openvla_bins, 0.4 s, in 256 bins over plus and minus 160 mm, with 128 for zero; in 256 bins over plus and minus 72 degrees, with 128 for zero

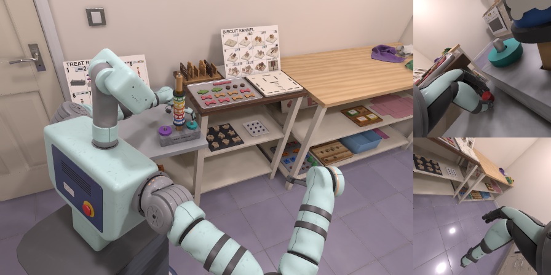R 328 190 851, -8 75 65, 62 -47 62, 81, tips 13 -10 103, 18 89 104, 3 90 105. L -96 -81 1496, 9 82 56, -99 15 -7, 16, tips 13 -23 104, 20 -51 106, 5 -51 105. Base. Camera 942, 8 -75 -65

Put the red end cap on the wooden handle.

128 128 128 128 128 128 255 128 128 128 128 128 128 128 128 128 129 109 111 128 128 128 2 128 128 128 128 129 128 128 128 128 128 128 128
